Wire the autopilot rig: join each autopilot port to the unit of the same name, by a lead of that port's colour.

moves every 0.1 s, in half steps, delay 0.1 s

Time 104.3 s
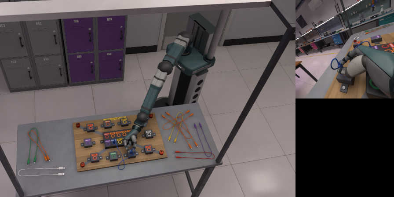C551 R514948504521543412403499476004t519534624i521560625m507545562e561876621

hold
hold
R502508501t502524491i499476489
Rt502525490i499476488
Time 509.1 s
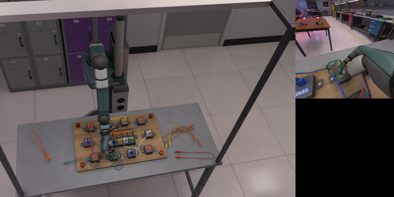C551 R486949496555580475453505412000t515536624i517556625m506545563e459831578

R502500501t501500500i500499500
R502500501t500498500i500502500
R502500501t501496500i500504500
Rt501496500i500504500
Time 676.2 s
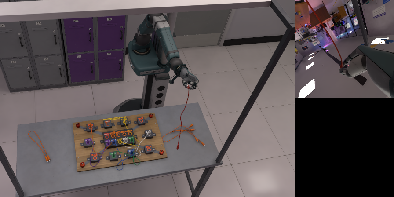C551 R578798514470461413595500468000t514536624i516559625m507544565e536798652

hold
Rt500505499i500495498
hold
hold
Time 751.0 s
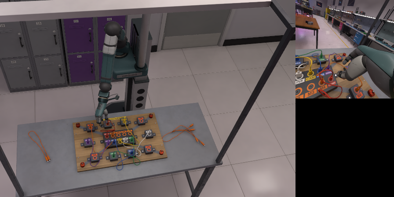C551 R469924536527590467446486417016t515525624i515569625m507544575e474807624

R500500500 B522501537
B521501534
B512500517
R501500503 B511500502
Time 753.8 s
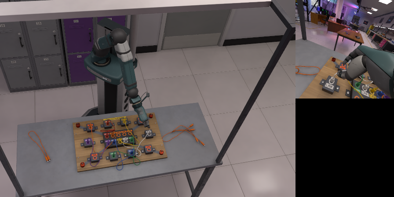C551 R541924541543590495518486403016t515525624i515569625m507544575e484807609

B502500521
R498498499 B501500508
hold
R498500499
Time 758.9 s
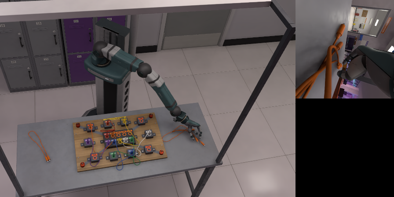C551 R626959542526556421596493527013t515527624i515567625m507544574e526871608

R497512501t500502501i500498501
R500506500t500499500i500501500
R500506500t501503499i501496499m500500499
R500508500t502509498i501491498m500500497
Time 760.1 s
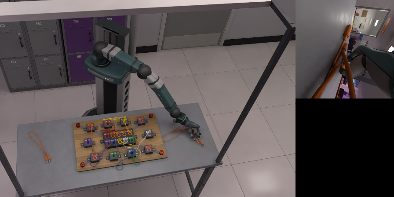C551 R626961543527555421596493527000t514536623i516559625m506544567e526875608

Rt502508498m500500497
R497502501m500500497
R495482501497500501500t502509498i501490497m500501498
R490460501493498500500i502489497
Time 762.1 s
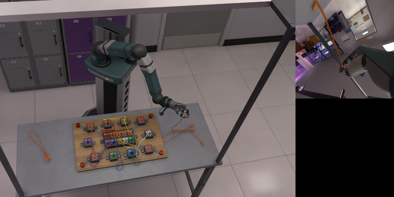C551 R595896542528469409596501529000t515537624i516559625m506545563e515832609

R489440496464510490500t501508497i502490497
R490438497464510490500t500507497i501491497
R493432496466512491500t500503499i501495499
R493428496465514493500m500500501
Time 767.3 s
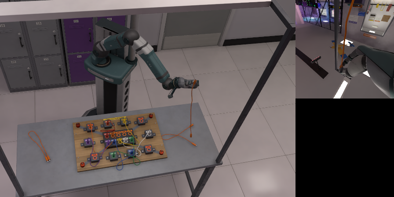C551 R592819541501417444600500501000t515536624i516559625m506544565e502812616

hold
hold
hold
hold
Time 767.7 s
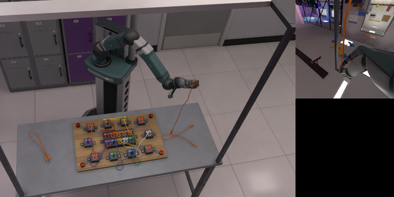C551 R592819541501417444600500501000t515536624i516559625m506544565e502812616

Rt501505498
hold
hold
hold
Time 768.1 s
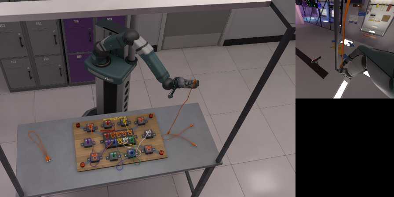C551 R592819541501417444600500501000t515536624i516559625m506544565e502812616

R502502508500498500500
R506504517502496501500
R511506532502494501500
R516508544503492499500
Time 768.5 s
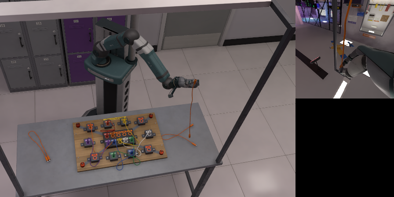C551 R593820543502417444600501503000t515536624i516559626m506544565e502812617

R518510552503490499500
R521512556503490499500
R521514556502490501500
R521514556502488501500
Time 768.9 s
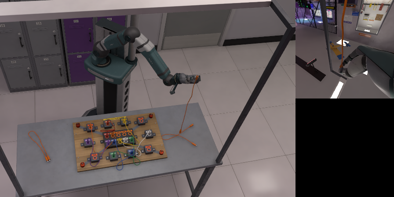C551 R597822554507418443599500511000t515536624i516559625m506544565e503810621

R521512556503488499500
R521512556503488499500
R523512555502488501500
R522514554502490501500
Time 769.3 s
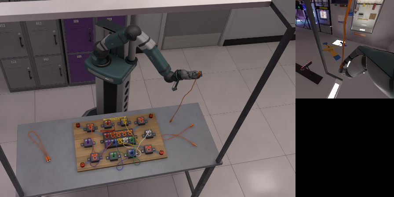C551 R601825565512420442598500519000t515536624i516559625m506544565e504810625

R521514556502488501500
R519514555503488499500
R513524549504488500500
R506538541510488503500
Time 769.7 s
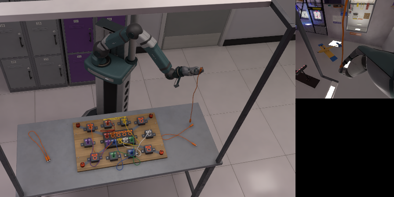C551 R605829576517421441596500527000t515536624i516559626m506544565e506810628

R494552526513488505500
R482560515518488506500
R466562506523488511500
R452558502529490514500
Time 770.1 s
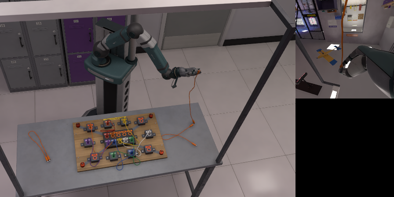C551 R604840581525429435593500536000t515536624i516559626m506544565e507810630

R442552501532490516500i501494498
R438548499534492517500t501507498i501492497
R439546497535494516500t501508498i501491497m500501499
R439544497535496516500t501510498i501490497
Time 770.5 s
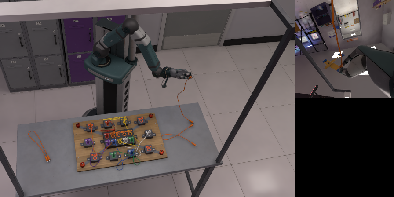C551 R592852581538449422591503542000t515536624i516558625m506544565e499804632

R442540496535498516500t501511497i501489497m500501498
R445538498536498514500t501512496i502488496
R449536500536500514500
R452534502537500512500t501510497i502489496
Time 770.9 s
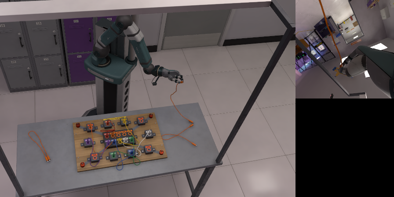C551 R581862581544475414589501545000t515537624i516558626m506545563e489797634

R457530503537502512500t501511496i502488495
R461528503537502512500t501509497i501490496
R465524505537504512500t501511496i502489496
R466522506538504511500t501512496i502488496
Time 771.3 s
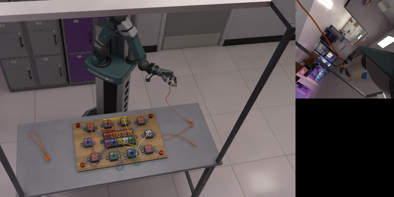C551 R572870581544502410590498544000t515537624i516558625m506545563e480793638

R468522507538506511500
R470522508537506512500t501509497i501490497
R473520507537508512500t501511496i501488496
R474518505538510511500
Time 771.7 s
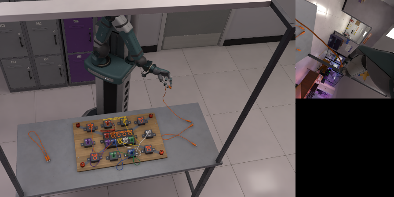C551 R566875583539530413592494539000t515537624i516558625m506545563e471790642

R475518504536512510500t501510497i502489496
R476520505536512510500t501511496i502488495
R477520503535514511500t500507498i501491497
R477520503533514510500t500504499i500495499
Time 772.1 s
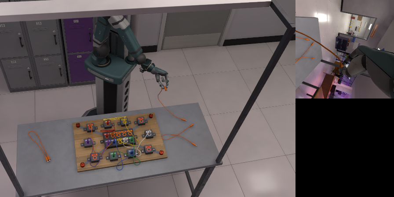C551 R560881584529554421595491529000t515537624i516558625m506545563e464788645

R478520501534516509500m500500501
R480522498534518506500m500499502
R481524496532520505500
R482524494533522503500
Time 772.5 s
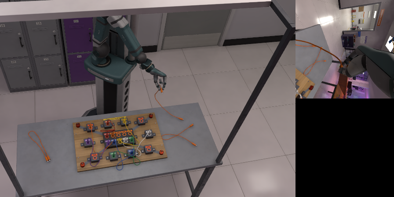C551 R555886585517573434598491515000t515536624i516559626m506544564e462788646

R483524493531524502500
R484524491531526499500
R485524489527526497500
R484526488525526496500
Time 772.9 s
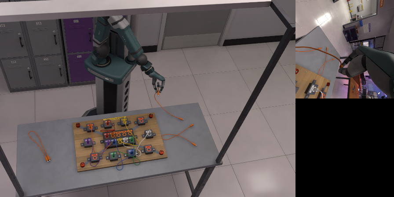C551 R552892584506587451599491495000t515536624i516559626m506544564e464788644

R485526486525528494500
R486524485526530492500
R487524483524530491500
R485524482520530489500
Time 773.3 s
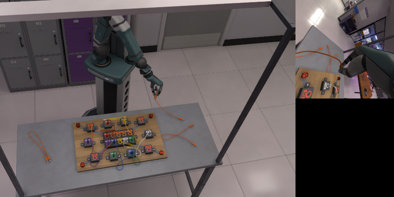C551 R548897582502594467596489473000t515536624i516559626m506544564e467789641

R485524482519530488500
R485524482519530488500
R486524480518530485500
R484524479516530484500
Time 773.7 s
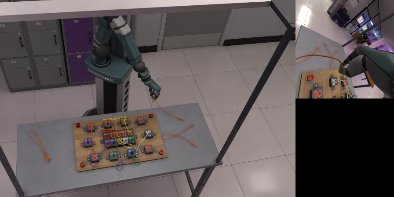C551 R546903579505598480586486451000t515536624i516558626m506544564e469790638

R484524479516530484500
R483524481516530484500
R484526479516532484500
R482526480516530484500
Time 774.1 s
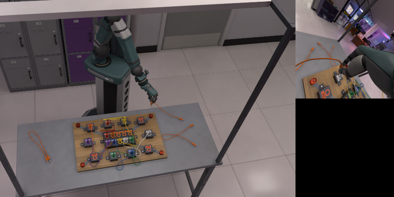C551 R543908575513599491571484432000t515536624i516558626m506544564e472791634

R482526480515530483500
R482526480516530481500
R481526482516532481500
R481526482516530481500
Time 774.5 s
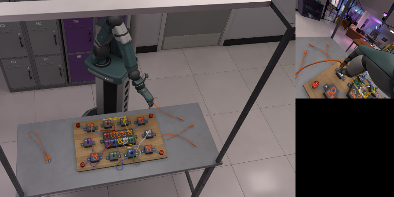C551 R540913571525597498552485416000t515536624i516558626m506544564e475793629

R481526482516530481500
R479528481516530481500
R478528482514530480500
R478530482514530480500
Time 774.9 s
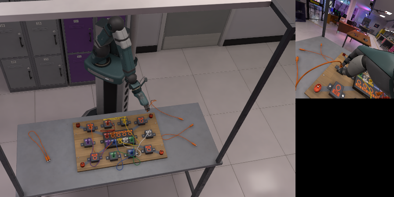C551 R537919568538592502531490405000t515536624i516558626m506544564e478796624

R477534484514530480500
R476540486513528482500
R474552489512526484500
R474558494511522485500
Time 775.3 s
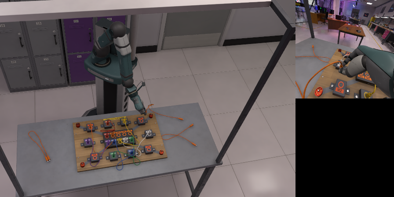C551 R533927565551586502509497400000t515536624i516558626m506544564e481800616

R481540496505514491500
R492516498t499505498m500500501
hold
hold
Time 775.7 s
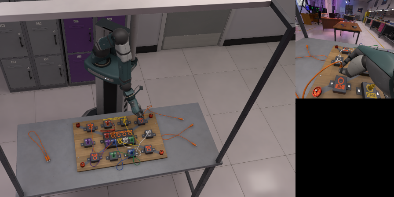C551 R530934564556583501501500400000t514536624i516559626m506544565e485806609

hold
R494526503500502500500
R489548507
R490548506
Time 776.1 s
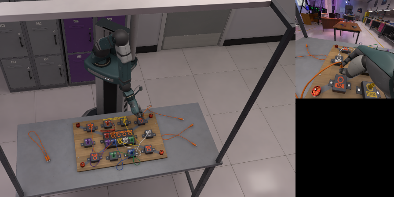C551 R529937565556583501501500400000t513536624i516559626m506544565e486807608

R494530503500502500500
hold
R497504501
hold
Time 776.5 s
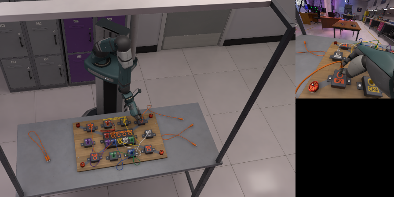C551 R528942565556583500500500400000t513536624i516559626m506544565e490813602

Rt502505499
R499500502t502506499i501494498
R500502504504502498500m500500499
R501508505508506498500t501507498i501493497
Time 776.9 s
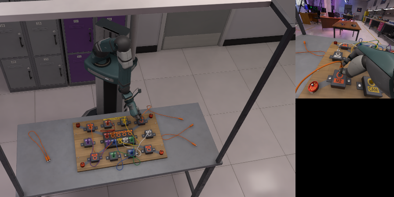C551 R528943565556583500500501400000t514536624i516558626m506544565e490813602

R500510507509506496500m500501499
R500510507509506496500
R500508504
R499506502
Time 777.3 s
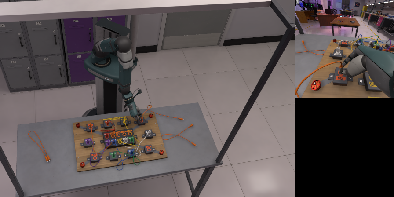C551 R529945567559581503495507400000t514536624i516558625m506545564e490814602

R500506500
R500504500
R499504502
R498502503t501509498i502492498m500500499
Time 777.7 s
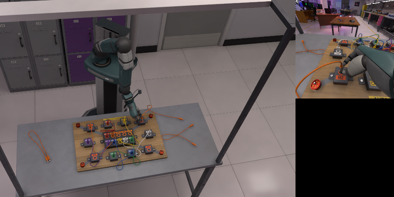C551 R529945567559581503495507400000t515536624i516558625m506545564e491815601

R497502501t501510497i502490497
R498502496t501512496i502489496
R500502496t501513495i501487495
R504502498t501515495i502486495
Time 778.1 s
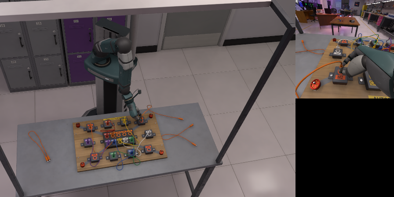C551 R528946567558581503495507400000t515537624i517558625m506545563e491815601

R504502500i502485495
R502504504
R498504503
hold
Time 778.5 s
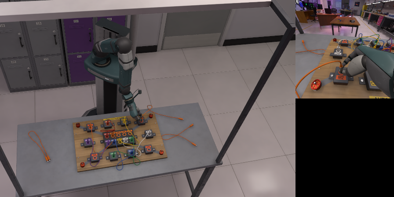C551 R529946567559581503495507400000t515537624i516558625m506545563e491815601

R497506501
R500506500
hold
R500506500502500501500
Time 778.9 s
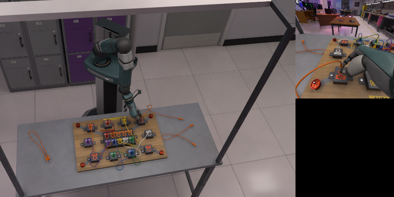C551 R528946567559581503495507400000t515537624i516557625m506545563e491816601

hold
hold
R500500500
R500496500t501513495i502487495
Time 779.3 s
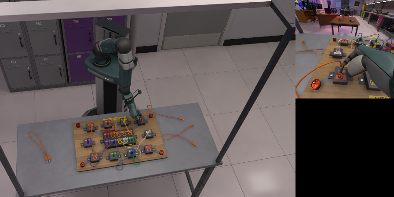C551 R528946567559581503495507400000t515537624i516557625m506545563e491816601

Rt501512496i502488496
R497498501t501508497i501492497m500500499
R496500502t501505499i501496499m500500501
R496500502
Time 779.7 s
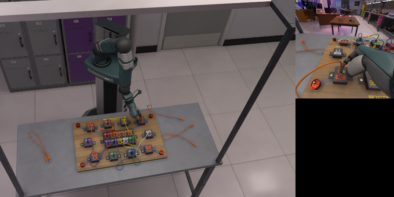C551 R528946567558581503495508400000t514537624i516558625m506545563e491815601

R498500499m500499502
R500502496t501505498m500499502
R502502497
R504502500
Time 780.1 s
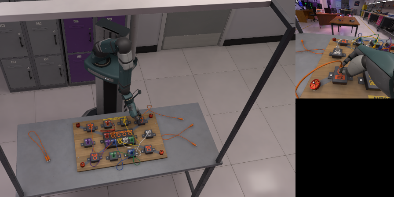C551 R528946567558581503495507400000t515537624i516559626m506544565e491815601

R505500503
R501502505
R497502505
R494502503
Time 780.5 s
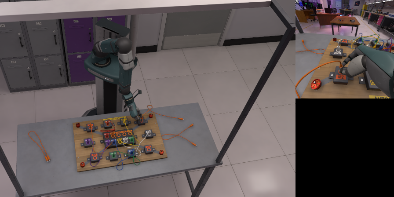C551 R529946567558581503495508400000t515537624i516559626m506544565e491815601

R496502500i500494498m500500501
R501504498t501507498i501493497
Rt501508498i501492497m500501499
Rt501509497i501492497m500501498
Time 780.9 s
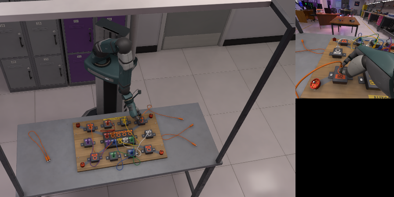C551 R528946567558581503495507400000t515537624i516558625m506544566e491816601

Rt501510497i501491497
Rt501511497m500500498
Rt501512496i502489496
R499502497t501513496i502487496
hold
R503502499t501514495
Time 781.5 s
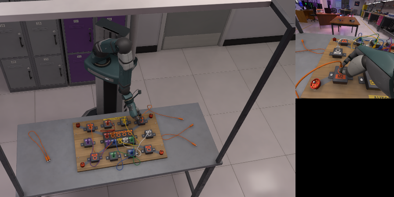C551 R528946567558581503495507400000t515537624i516558625m507545563e491816601

R503502502
R502502504
R497504505
R496504502
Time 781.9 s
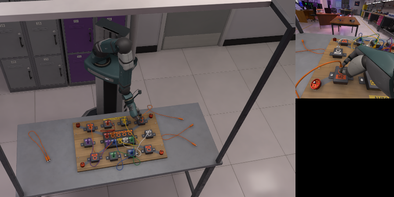C551 R529946567558581503495508400000t515538624i516558625m507545563e491816601

R496504500
R498504496
R502504497
R503504499
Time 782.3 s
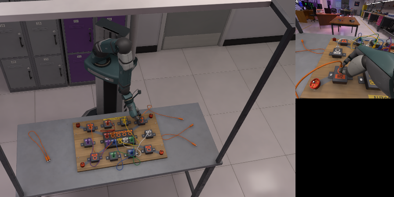C551 R528946567558581503495507400000t515538624i516558625m507545563e491816601

hold
R501504503
hold
hold
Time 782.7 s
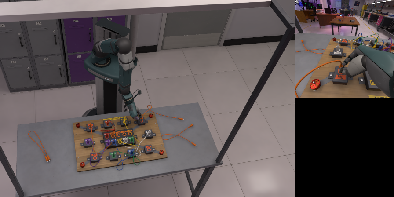C551 R528946567558581503495507400000t515538624i516558625m507545563e491816601

hold
R498504499t502515495i503484494
R498502499t502516494i503483493
R502502501
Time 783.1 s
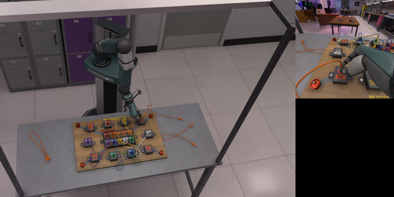C551 R528946567558581503495507400000t515538624i516558625m507545563e491816601

R503502502
R501504505
R499504506
R495504504
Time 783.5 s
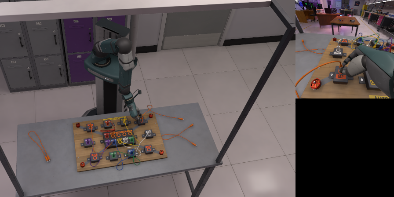C551 R528946567559581503495507400000t515538624i516557625m507545563e492816601

R496504500
R498506496
R502506497
hold
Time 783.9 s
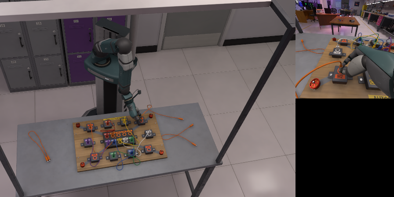C551 R528947567558581503495507400000t515537624i516557625m507545563e491816600

R501506503
hold
hold
hold
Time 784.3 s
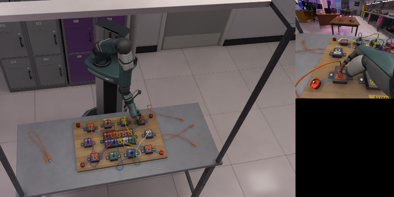C551 R528947567559581503495507400000t515538624i516557625m507545563e492816600

Rt501518493
hold
R499508502
R499510502
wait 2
R500508500
R501510498
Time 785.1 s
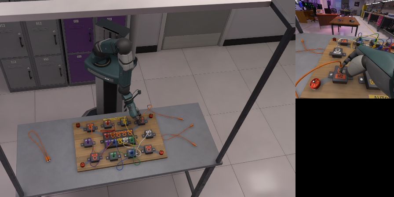C551 R528947567559581503495507400000t515538624i516557625m507545563e492816600

hold
R500510500
hold
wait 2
R499512502
